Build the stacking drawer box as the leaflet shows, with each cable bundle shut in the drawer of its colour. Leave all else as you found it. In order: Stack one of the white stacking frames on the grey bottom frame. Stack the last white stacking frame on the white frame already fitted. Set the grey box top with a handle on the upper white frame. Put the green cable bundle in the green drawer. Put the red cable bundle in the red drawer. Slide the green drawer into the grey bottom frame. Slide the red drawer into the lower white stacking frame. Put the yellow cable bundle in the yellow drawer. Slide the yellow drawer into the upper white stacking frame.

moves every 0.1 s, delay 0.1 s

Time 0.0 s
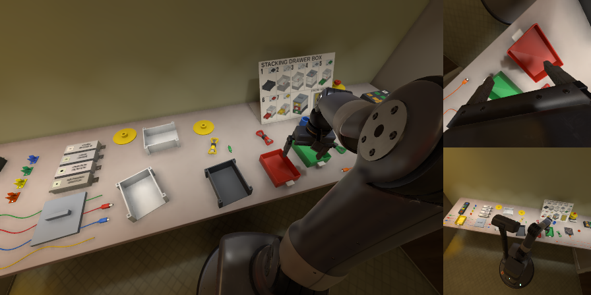C550 R572624344500600500400500509110e546525274

hold
B499503500
B495512500
B489525500
R498499499 B484537499
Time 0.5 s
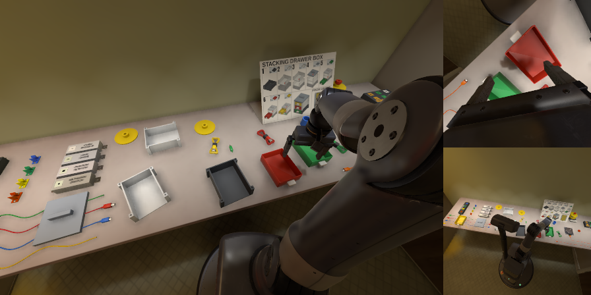C550 R571624344499600500400499509110e546526274

B480546499
B478553499
B476557500
B476557500
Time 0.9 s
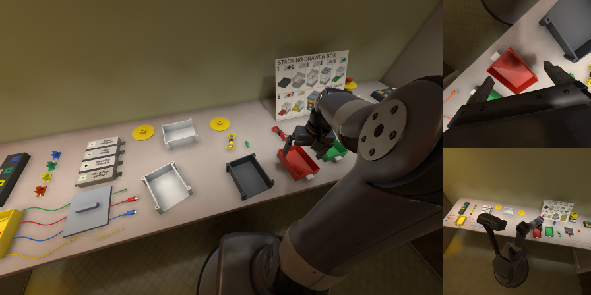C550 R572623344500600500400500509110e549525275

B476555499
B478551499
B482542500
B486533500
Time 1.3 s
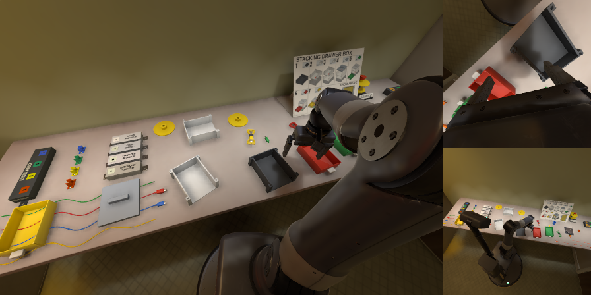C550 R572623344500600500400500509110e549525275

B491522499
B496510500
hold
hold
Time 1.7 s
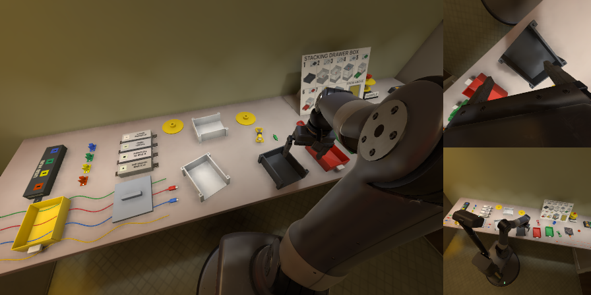C550 R572623344500600500400500509110e546525274

hold
hold
R487500500502496500460
R472499500504493500460
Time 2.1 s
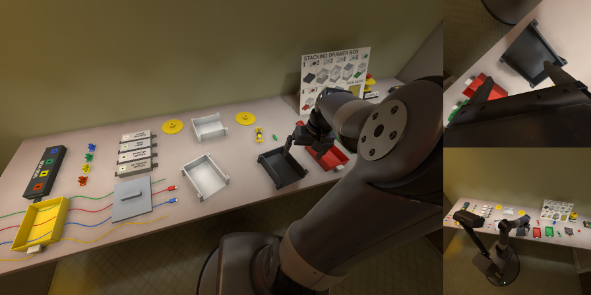C550 R571624344500600500400500509110e546525274

R458499499505489500460
R450499499506486500460
R445499499507485501460
R444499499508485501460
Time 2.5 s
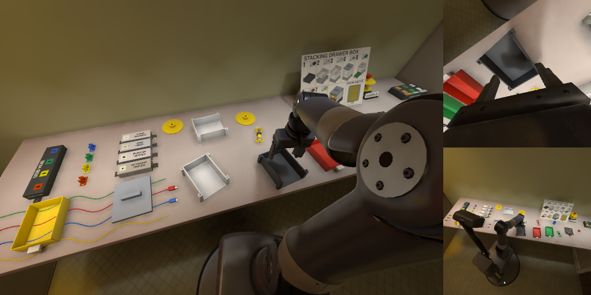C550 R552623344499600508400500491078e542524268

R444499500508485502467
R442498500507485503500
R443498500507485503500
R444499499507485503500
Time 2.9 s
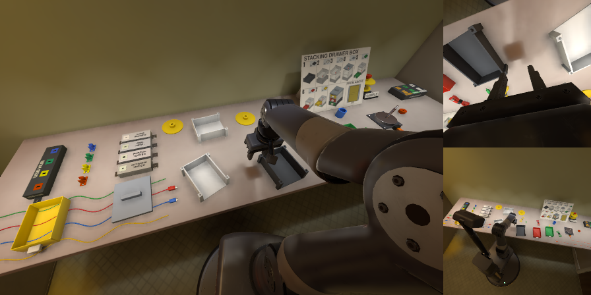C550 R528623344495598518405500470042e540524261

R443499499507485504500
R444498499506485504500
R451498499505487504500
R459499500505489504500
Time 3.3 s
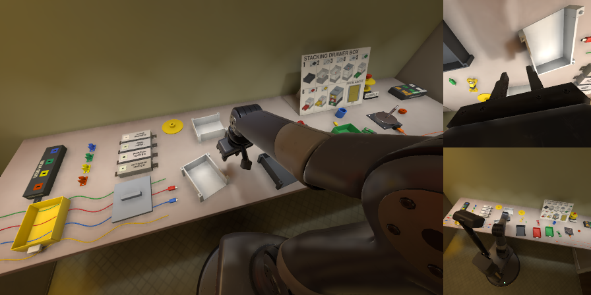C550 R504623343486596525414501450040e539524260

R472499500503493503500
R486499500502496502500
R495499500
hold
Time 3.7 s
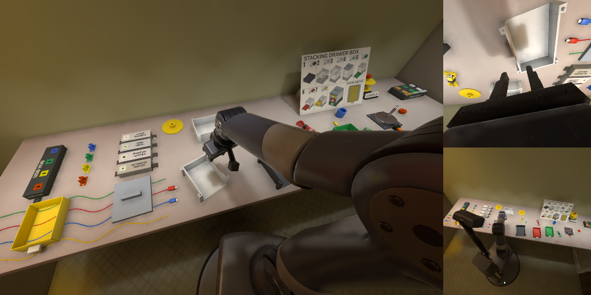C550 R494622343480594528419500442040e538524262

hold
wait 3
R502500500
hold
R501499500
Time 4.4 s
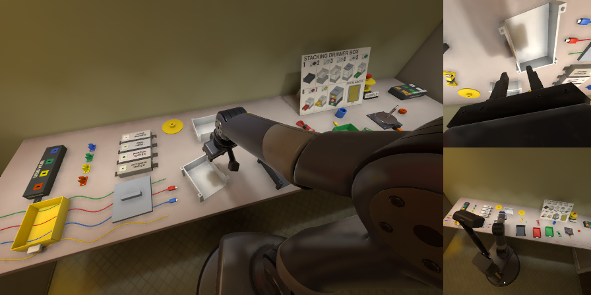C550 R494623343480594528419500442040e538524262

hold
hold
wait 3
R500513502499500500480
R499526504
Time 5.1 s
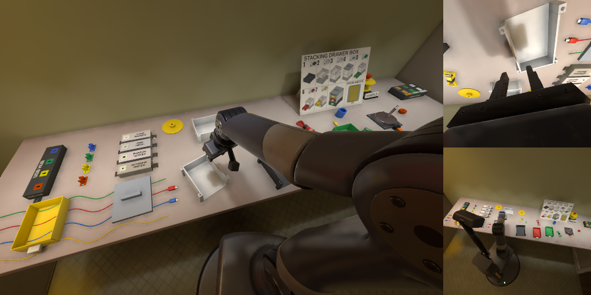C550 R494623344480594528419500442040e538524262

R498535505
R498536504500499500500
R499534503
R500528501
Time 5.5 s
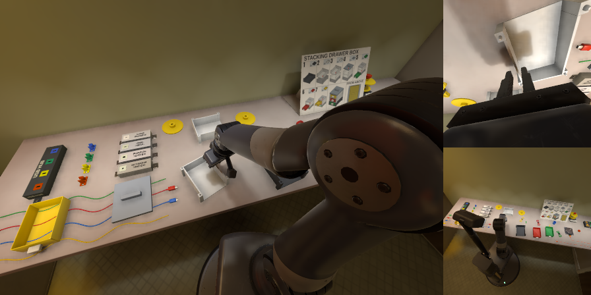C550 R493638346480594527419500441020e533525273

R500523500
R500520500
R501511499
R501504499
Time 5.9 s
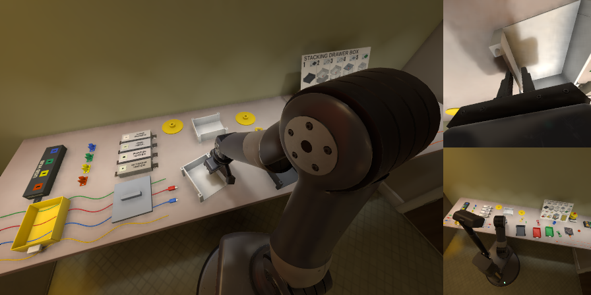C550 R493648346480594527419500441020e529527281

hold
R501499500500500500480
hold
hold
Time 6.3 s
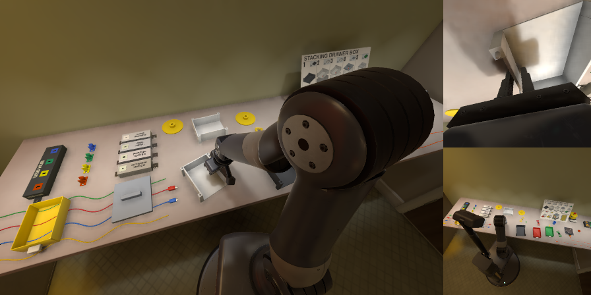C550 R493648346480594527419500441014e529528282

hold
hold
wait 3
R503487500
R508473501500501500500
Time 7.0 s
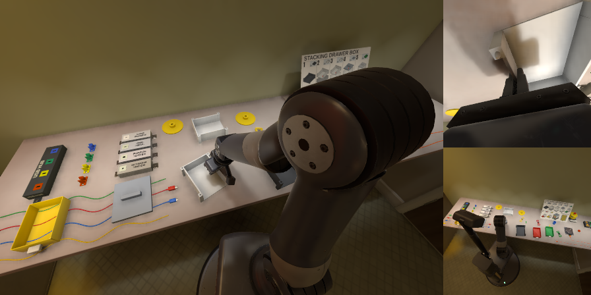C550 R493648346480594527419500441004e529528282

R521464503500502500500
R534464505500503500500
R545468506500504500500
R551477507500504500500
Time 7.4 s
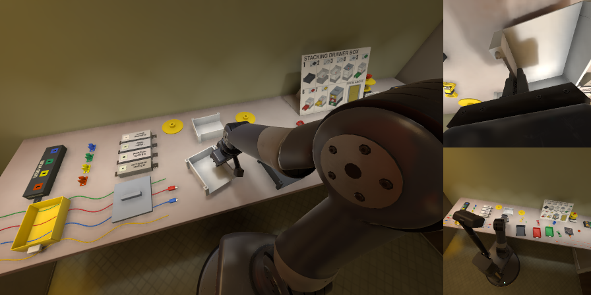C550 R501634347481594528418500443004e536525271

R554485508500504500500
R555489508500504500500
R556493508500505499500
R557495509500505499500
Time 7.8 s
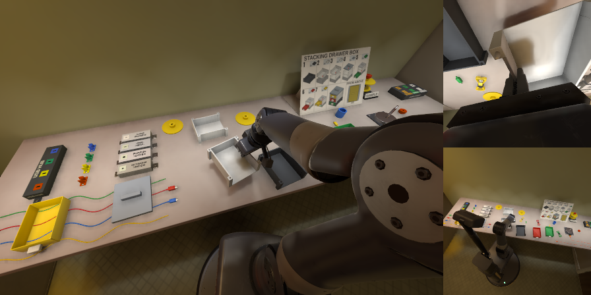C550 R524627350482594529415499448004e540524264

R557498509500505500500
R558499508500505500500
R557501508500505499500
R555502508500504499500
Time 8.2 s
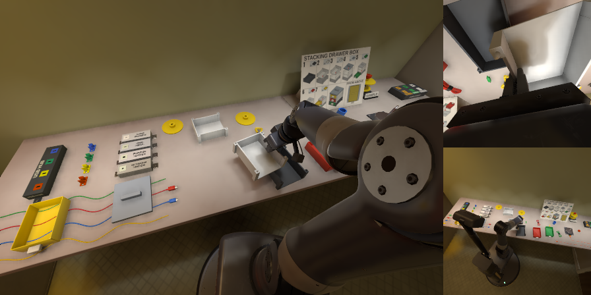C550 R548625354484594530411499454004e542524267

R550503508500504500500
R541503506500504500500
R528502504
R515500502
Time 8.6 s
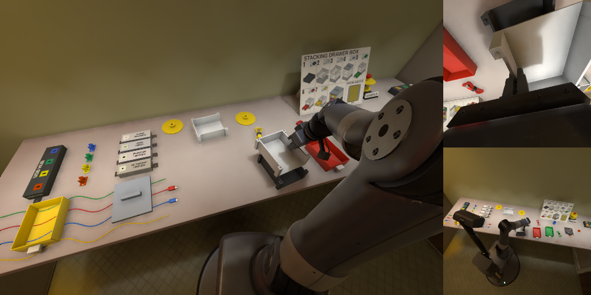C550 R568626357486594531409499459004e547526274

R506500500
R502500500
R500500500500501500500
hold
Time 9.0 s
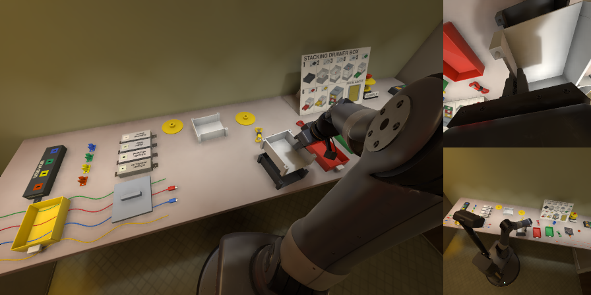C550 R573626358486594531408500460004e549526276

hold
hold
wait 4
R501504496
R502509493500499500500
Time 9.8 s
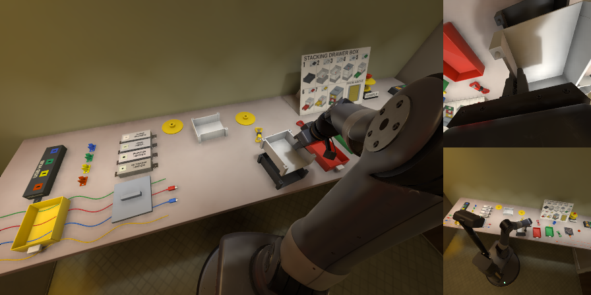C550 R572627358487594531408500460004e549526276

R501511493
R501510494
R501508496
R500506498499499501500
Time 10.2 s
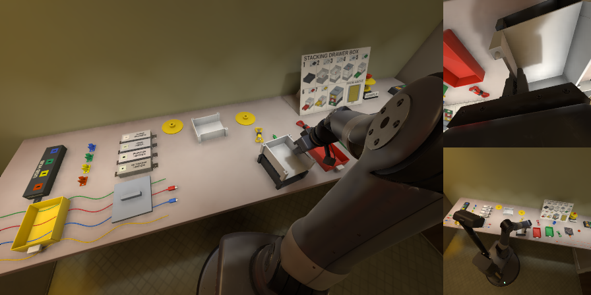C550 R573631355487594531408500460004e549526276

R500505499
R500504500500500500500
R500505499
R500505500
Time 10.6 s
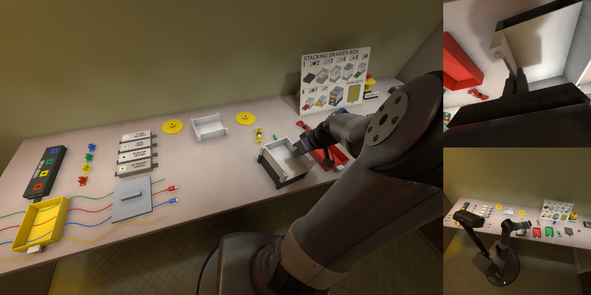C550 R573634355486594531409500459004e550527278

R500507500
R500509499
hold
R500506499
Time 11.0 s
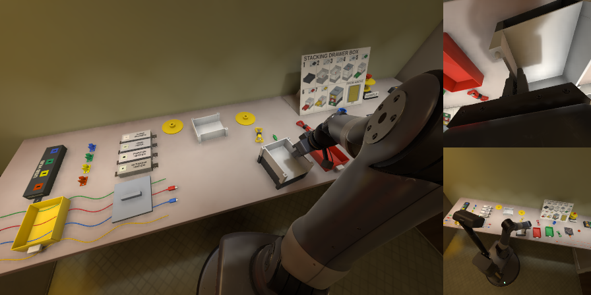C550 R573635355486594531409500459004e551527279

hold
hold
R500502500
R500500500500500500514
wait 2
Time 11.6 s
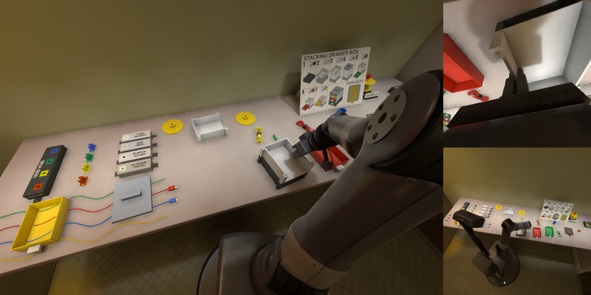C550 R573635355486594531409500459007e551527279

hold
hold
hold
R501487499500500500521
R500474499
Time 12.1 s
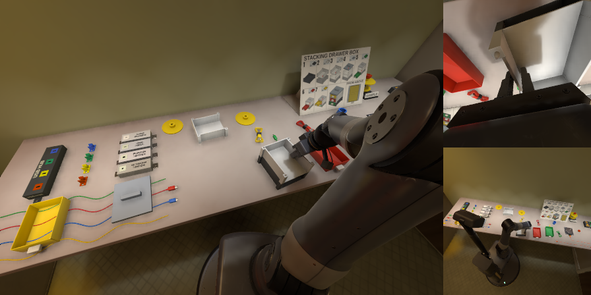C550 R573635355486594531409500459018e551527279

R496461501500498500500
R491455504500495500500
R481458509500491500500
R471466513500486500500
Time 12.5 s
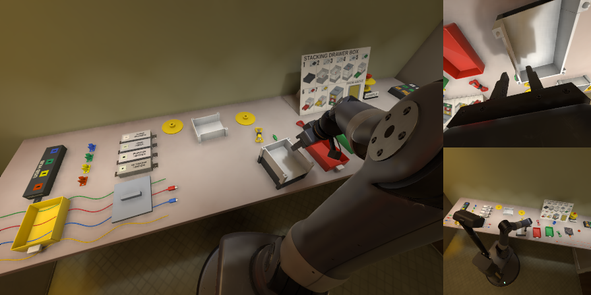C550 R571620355485594531410500456039e547525272

R465478515499483500500
R463487516500482501500
R463495517500482501500
R464499516500482500500
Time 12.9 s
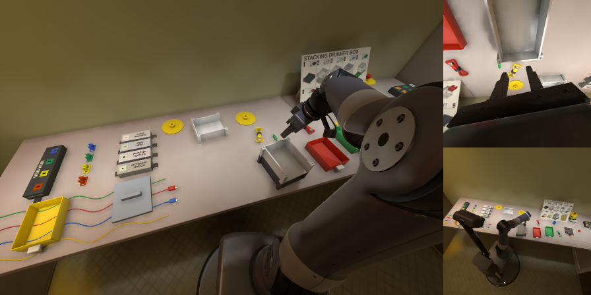C550 R557610362479594526423500437039e545525272

R464501516500482500500
R464503516500482501500
R463505516500482501500
R464507515501482501500
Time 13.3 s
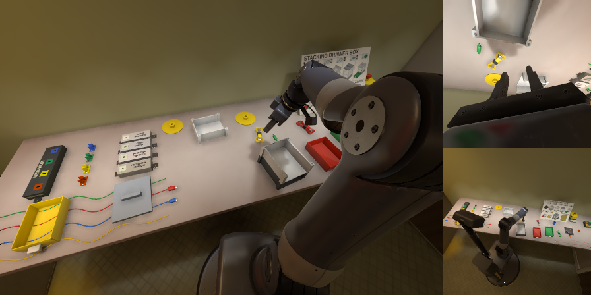C550 R541610369473594519443500418039e544527280

R463508516501482500500
R464508516500482500500
R464509516500482501500
R464510515500482501500
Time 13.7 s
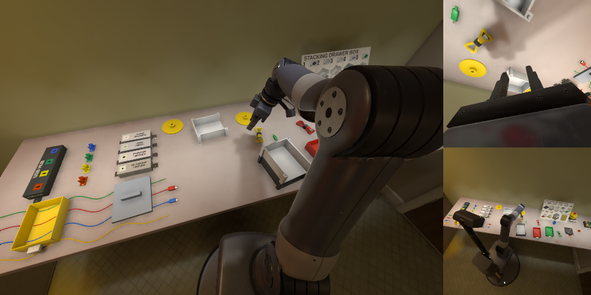C550 R526613376469594511467500406039e541530290

R464510515500482500500
R465511515500482500500
R465513515500482501500
R465514515501482501500
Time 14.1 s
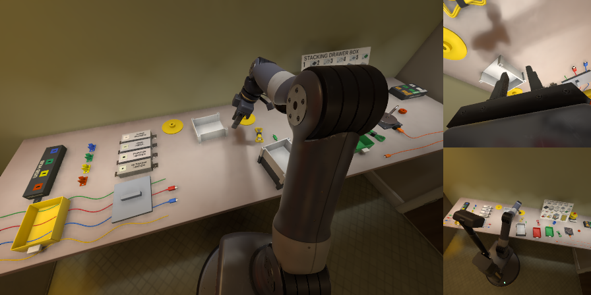C550 R510618383467594501494499400039e537535303

R465515515501483500500
R466516515500483500500
R471516513500485501500
R478514510500488501500
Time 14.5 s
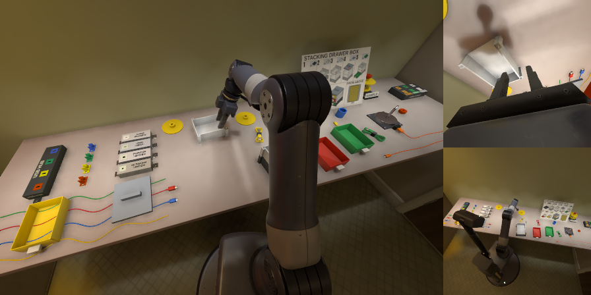C550 R495625390468594492521499402039e529545315

R486509506500492500500
R492505502501496500500
hold
hold
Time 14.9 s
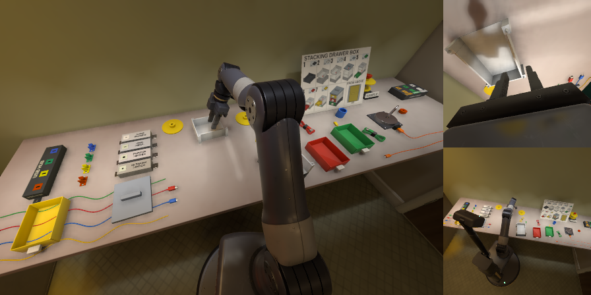C550 R487630393469594488533499406039e525551321

hold
hold
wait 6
R501511498500500501480
R501524497499499501500
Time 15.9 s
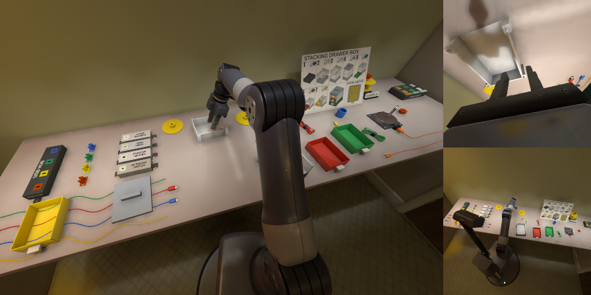C550 R487630393468594489533500406039e525551321

R501529497
R501527498
R501524498
R501521499
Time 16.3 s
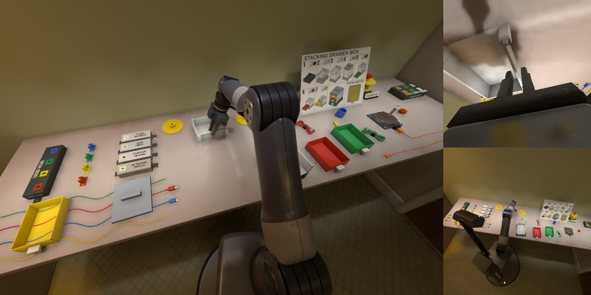C550 R487642392468594487534499406019e525554324

R501511499
R501503499
hold
R500499499500500500480
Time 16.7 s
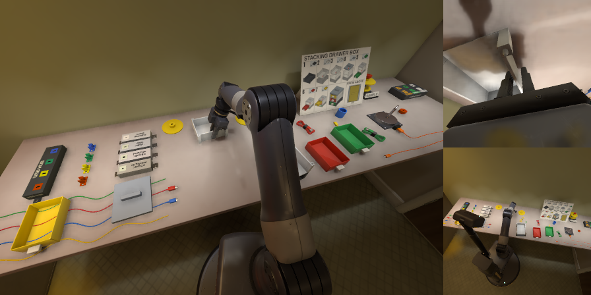C550 R487647392468594488534499406019e524555326

hold
hold
R501498499
hold
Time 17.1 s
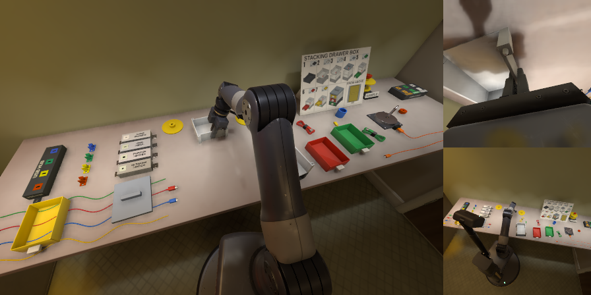C550 R487647392468594488534499406005e524556326

R501499499
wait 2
R502486499
R504473497500502500500
R510463492501508500500
R518461485501513500500
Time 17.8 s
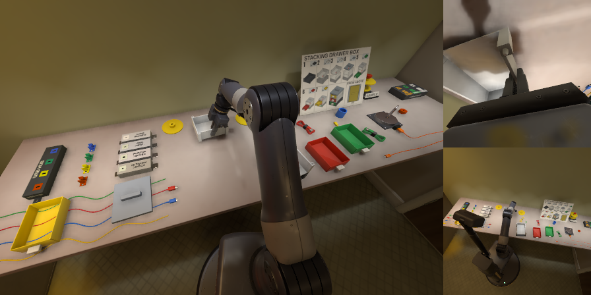C550 R488642392468594488533499406004e525553324

R523465482500516500500
R525472480500518500500
R525478480500519500500
R525480480500518500500
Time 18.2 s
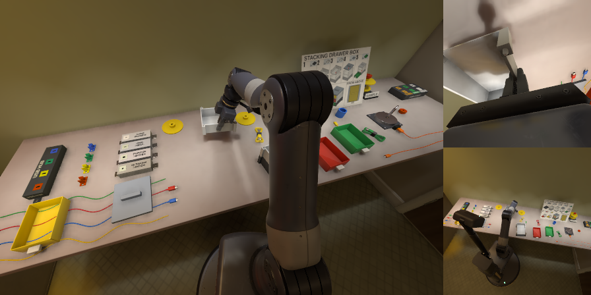C550 R497628385466594496510500401004e531541310

R525482480500518500500
R526482480500518500500
R526483481500518500500
R526484480500518500500
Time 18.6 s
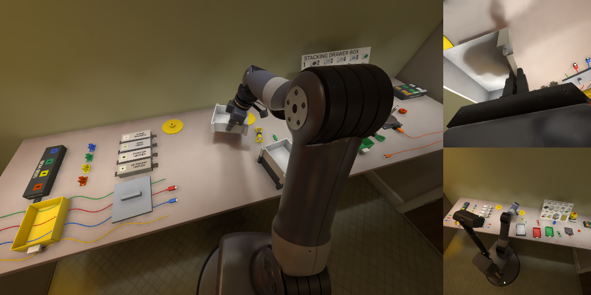C550 R507620377466594506483500402004e536532296

R526485480501518500500
R526486480500518499500
R526487480500519499500
R526489480500519500500
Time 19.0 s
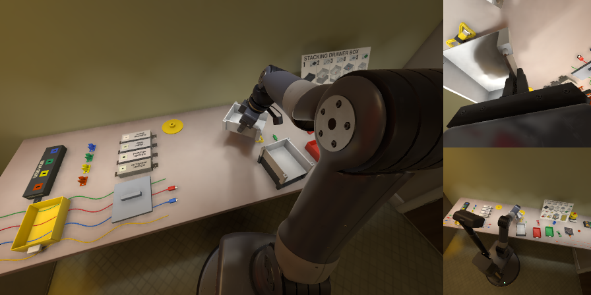C550 R518614369469594515456500410004e539527282

R526490480500518500500
R526492481500518500500
R527494480500518500500
R527497480500518499500
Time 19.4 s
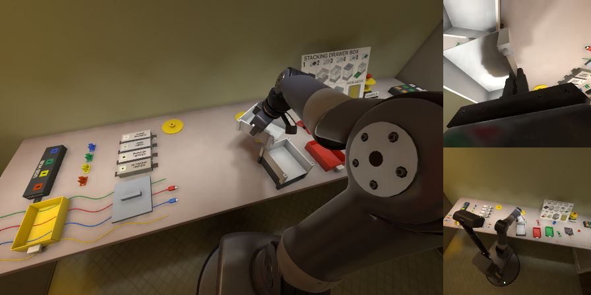C550 R529610360474594523433500426004e540524268

R526500480500518499500
R525504480500518500500
R523507483500516500500
R518508486500512499500
